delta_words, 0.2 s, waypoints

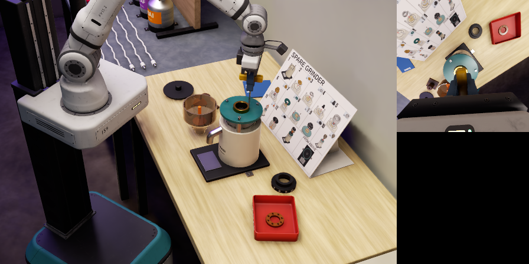R 161 1027 1442, 1 100 0, -23 0 -97, 16. Base. Camera 1343, 0 64 76, 100 0 0

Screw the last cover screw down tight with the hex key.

R left 5 up 1 near 7 ccw 27 close 15 B500500500
